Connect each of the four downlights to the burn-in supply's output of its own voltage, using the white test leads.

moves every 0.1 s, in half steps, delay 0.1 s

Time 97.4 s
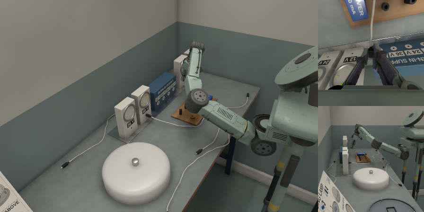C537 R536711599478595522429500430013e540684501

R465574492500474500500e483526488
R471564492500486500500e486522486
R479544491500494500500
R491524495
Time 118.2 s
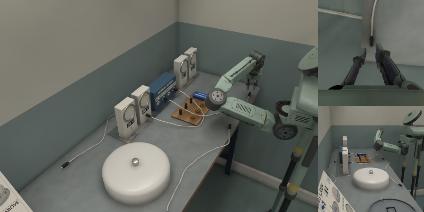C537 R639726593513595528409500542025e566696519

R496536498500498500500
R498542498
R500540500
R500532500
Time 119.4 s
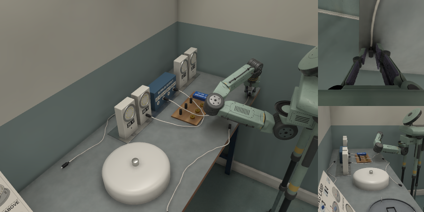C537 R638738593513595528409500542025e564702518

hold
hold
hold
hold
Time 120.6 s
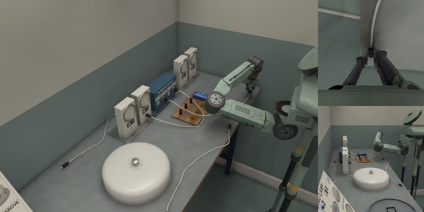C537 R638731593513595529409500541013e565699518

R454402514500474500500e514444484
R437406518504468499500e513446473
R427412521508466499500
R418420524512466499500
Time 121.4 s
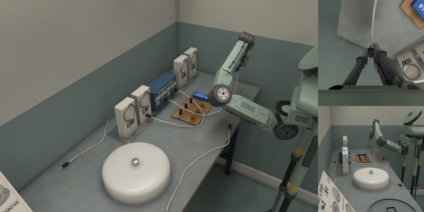C537 R611695601501591541400500500013e569683509

R409432531520466504500e506488497
R409440537515466506500e504496517
R406450547514464504500e509490525
R410472561508464503500e517484538
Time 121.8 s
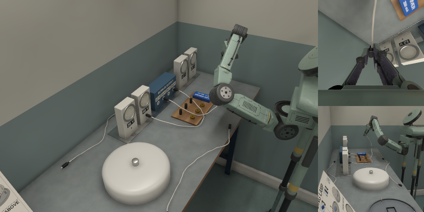C537 R595682607489586551402500479013e570679508

R418496572502466502500e516502564
R433524584496466500500e522506585
R449550588490464497500
R463568586487464494500
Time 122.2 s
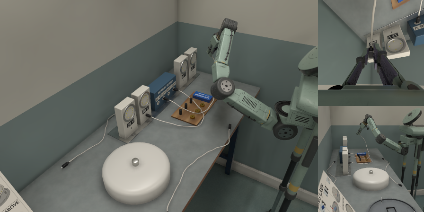C537 R575679622476585548412501453013e574678520

R472580581485466490500
R477590572485466488500
R482598566486466486500
R487604555487466488500e535536575
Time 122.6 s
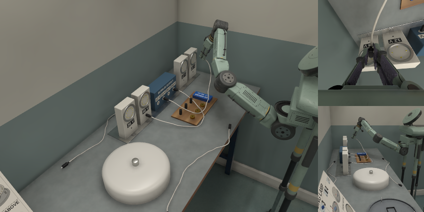C537 R568694638472591531426501432013e582682539

R490608547489470491500e529540560
R493610539493476493500e517546544
R496602530497484496500e503548527
R498580520500490498500
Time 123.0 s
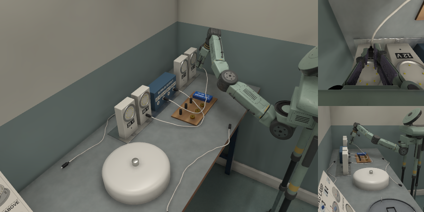C537 R565715648474595518443500418013e588690553

R501556512
R501526506
hold
R500500500
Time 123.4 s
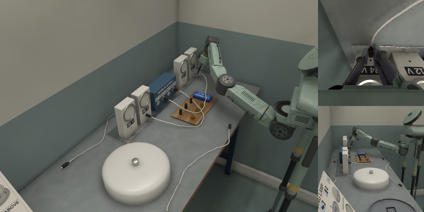C537 R565728651474595517446500416013e587696554

hold
hold
R496500501500504502500
R491498505501506504500
R487498506
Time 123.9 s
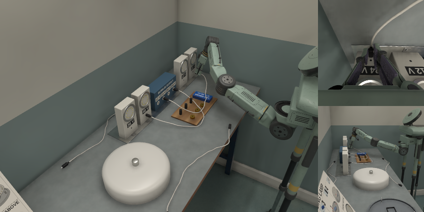C537 R564728651473595517445500417013e587696554

R489500507
R491500507
R493500507502502502500
R489500509
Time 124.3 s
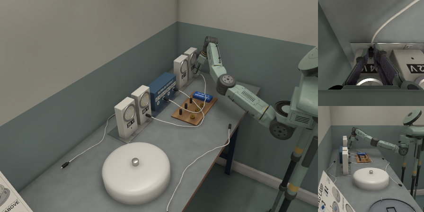C537 R563728652473595518444500417013e587697555

R483502510
R480502514503500504500
R478504515505500507500
R478504515
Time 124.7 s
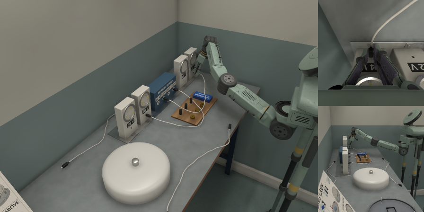C537 R562728653473595518444499417013e589697557

hold
hold
hold
hold
R485504510507500507500
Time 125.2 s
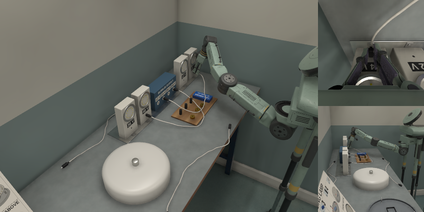C537 R561728653472594518444499417013e590697557

hold
hold
R485504510
hold
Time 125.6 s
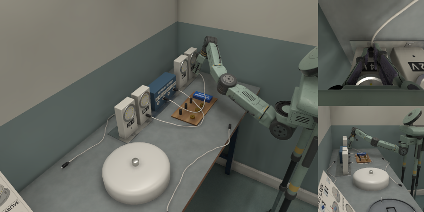C537 R561728654471594519444499417013e589697556

hold
R485504510
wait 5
R493502505502500500500
R500500500500500498500
R502500498
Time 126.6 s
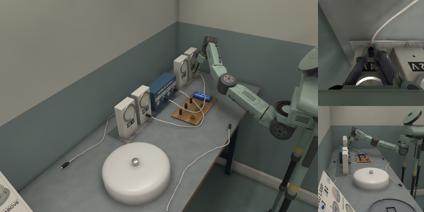C537 R561728654472594518444500417013e589697557

hold
hold
R500500500498500498512
hold
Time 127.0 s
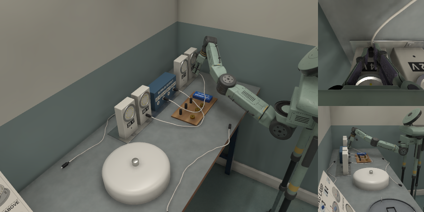C537 R561728654472594519444500417013e588697556

R500500500500500500500
R502498500
R509490493
R522482483e486484482
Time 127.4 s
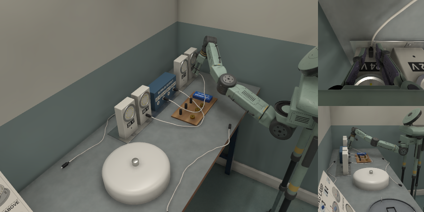C537 R561727653472594519444500417025e589697556

R535472460500502500500e467480456
R544466437500506500500e453480438
R541470416500512498500e442488418
R534480401498520498500e437494404
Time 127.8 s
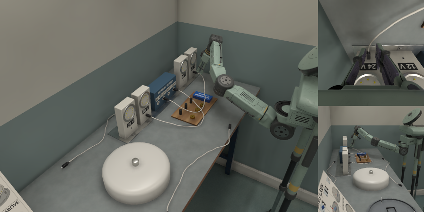C537 R569722644472594520441500419025e582693548

R526488390498528498500
R522496392498532498500
R518500389498534498500
R516500389496534498500e461518396
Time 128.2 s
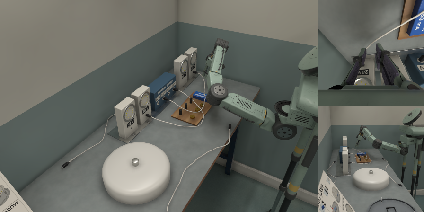C537 R574720622477594525427500432025e570694527

R516500389496532498500e468518397
R516498387496534498500e478508388
R516500389498534498500e488500386
R516500391498534498500e493508390
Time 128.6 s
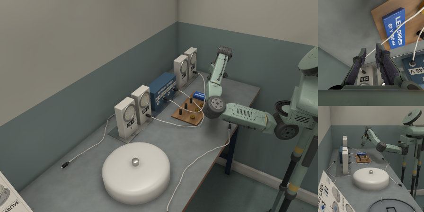C537 R578719599484594529413500451025e563697505

R518500387498534498500e497524397
R516500389498532498500e508514390
R516500389498534500500e514514389
R516498387498534500500e519522396
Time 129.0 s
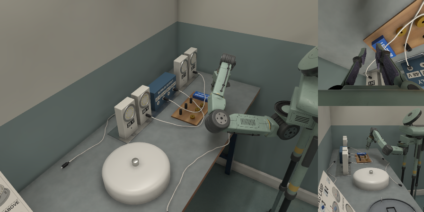C537 R581720576491595531404500473025e562700482

R516498389496534498500e525524392
R516500389496534498500e533524393
R518500389498534500500e546516391
R516500387498534500500e558512386
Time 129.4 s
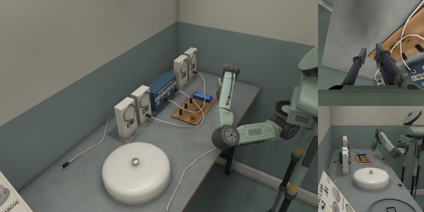C537 R585720553498595532400499496025e568704459

R516500385498534498500e568512392
R516504389498532498500e573518398
R515514397498528500500e581518403
R514522405498522500500e581522415
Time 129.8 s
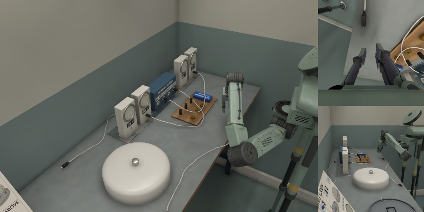C537 R588720530505595531402500519025e581708436

R511524429e564526437
R506524454498506498500e545520459
R503516478e525508479
Re511498491
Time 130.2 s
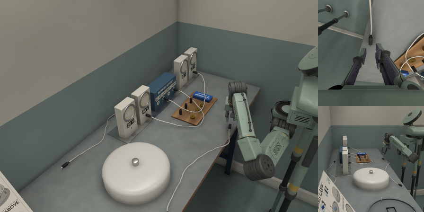C537 R590725518508595530404500526025e594713423

hold
hold
R498508500
R498516500
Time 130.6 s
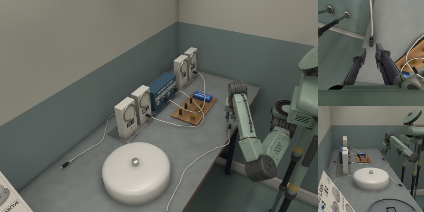C537 R590726517509595529404500527025e596713421

R498528500500502500500
R498536500500504500500
R500542500500504500500
R500542500
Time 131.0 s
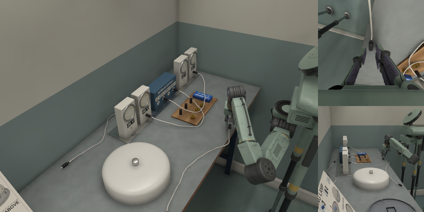C537 R590732517509595529404501529025e596717421

R500532500500502502500e509518493
R500522500
R500510500
hold
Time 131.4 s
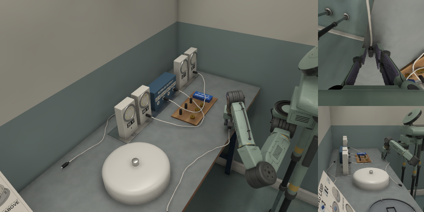C537 R590738517509595529405500530025e597722420

hold
R500500500500500500475
hold
hold
hold
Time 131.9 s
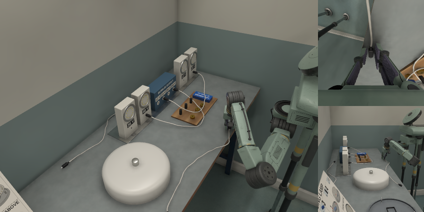C537 R590738517509595529405500530018e597722420

hold
hold
hold
hold
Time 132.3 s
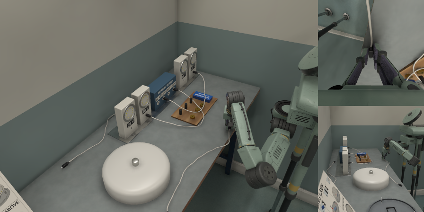C537 R590738517509595529405500530013e597722420

hold
hold
R500484500
R500464502
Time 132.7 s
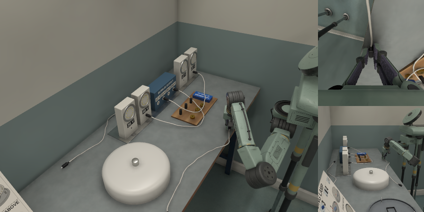C537 R590738517509595529405500530013e597722420

R497440512500496500500
R495422526500492500500e477428521
R490412547500486500500e470408534
R488418565502480498500e470402547
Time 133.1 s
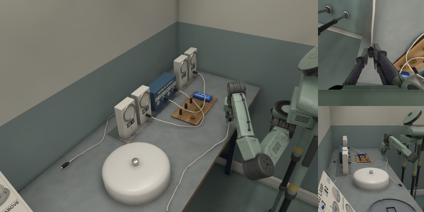C537 R589725520507595529403500526013e594712423

R484426581502474498500
R483438589502470500500
R480444596504468500500
R477450600506468501500e471432575
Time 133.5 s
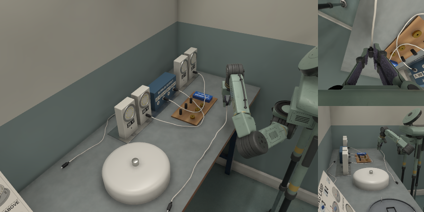C537 R586710537503595530400500508013e588692435

R477452600510470501500e451470587
R479454602512470501500e446486592
R479454602514470502500e448494596
R477454602514468504500e453496601
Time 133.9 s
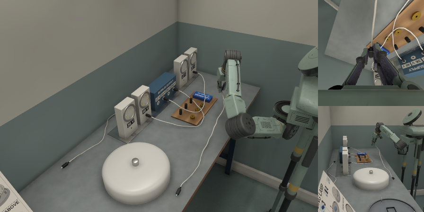C537 R581700558495593536401500486013e579683452

R477456600514468504500e461496602
R477456600513470506500e473490601
R477456602513470506500e479488604
R473460601511470505500e491482602
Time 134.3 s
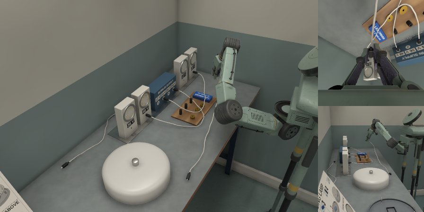C537 R577690579485590541406500465013e571680474

R467468603509468505500e497486608
R461478600505468505500e503488605
R451496599502468502500e503502609
R442516594498468500500e507506604
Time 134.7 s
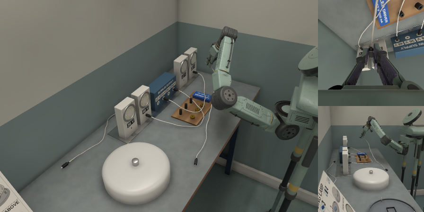C537 R572684597475587542415500448013e570677496

R436544579493470495500e509510588
R434562562489470493500
R438578549489470489500
R443592539488470486500
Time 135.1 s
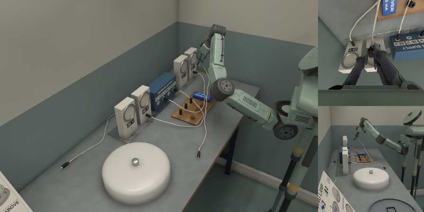C537 R558693615470591529430500428013e572679516

R452602530489470489500e498538546
R463606524491474491500e496540536
R469604518495480493500e489546521
R476600513497486496500e485550508
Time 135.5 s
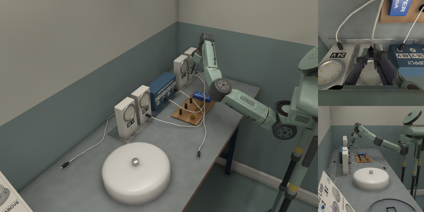C537 R550710621473594518444500417013e572686526

R485580508e486538502
R491554505500498500500
R496526501
R498510500
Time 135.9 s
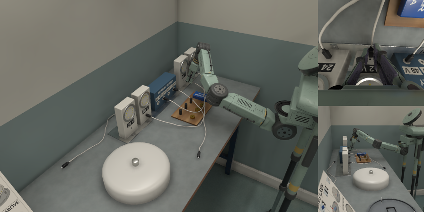C537 R546727623474595515449500414013e570694528

hold
hold
R496498503502506502500
R491498507503514504500
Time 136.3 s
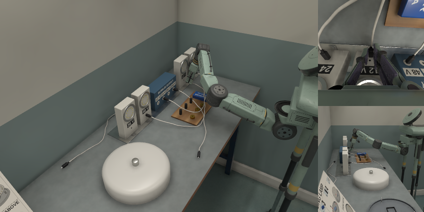C537 R546728623474595515449500414013e569695527

R489500507
R491500505502504502500
R491500505
R491500507
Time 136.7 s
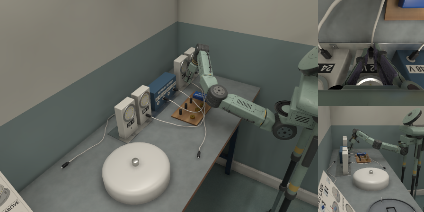C537 R544728624473594518444500417013e569695527

R487500508502500502500
R482502512
R478502513503500504500
R476502515505500507500
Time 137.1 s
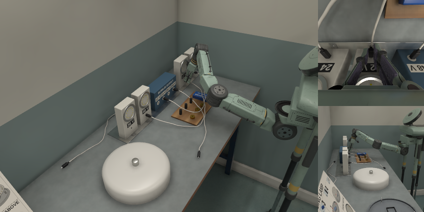C537 R543728625473595518444500417013e570696528

hold
hold
R478502513
hold
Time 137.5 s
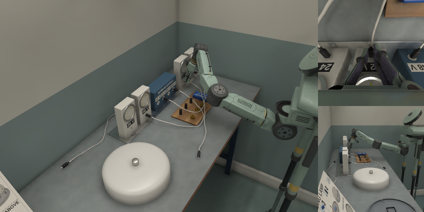C537 R543728626473595517444499417013e570696529

hold
R483504510
R485504510507500509500
hold
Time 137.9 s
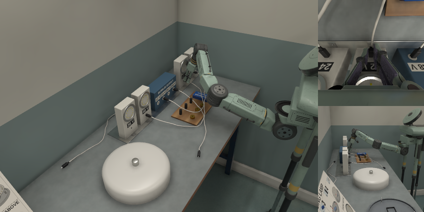C537 R542728626473594518444499417013e570696529

hold
hold
R485502510
hold
R483502510
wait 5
R491500505504500502500
R498500500502500498500
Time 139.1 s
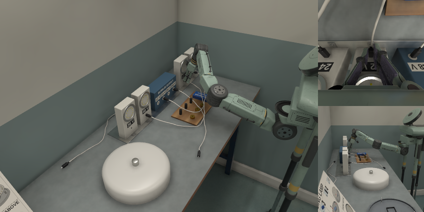C537 R542728626472594518444499417013e570696529

R500500498
R500500498500500500500
hold
hold
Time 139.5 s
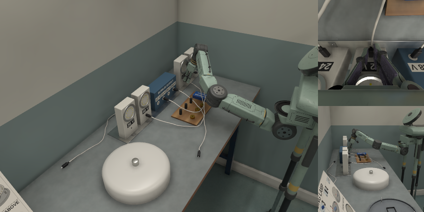C537 R542728626473594519443500418013e569696528

R500500500500498500512
R498500500e502494500
Re502492498
R500498498
R509490491
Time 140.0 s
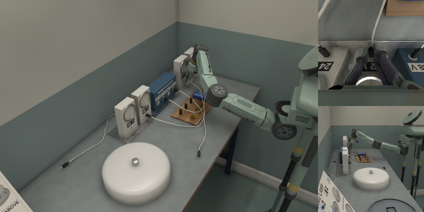C537 R542728626473594519444500417013e570695528

R523480481
R533468458500498500500
R538464434500494500500
R529472411498482500500e485478426
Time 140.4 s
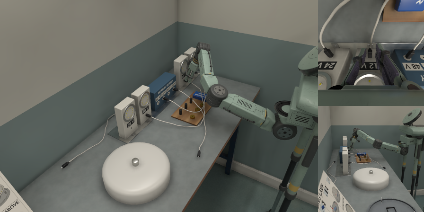C537 R546724622472594519445500417025e569693524

R517482399498472498500e488478420
R504492400498466498500
R496498401498460498500
R494498404498458498500
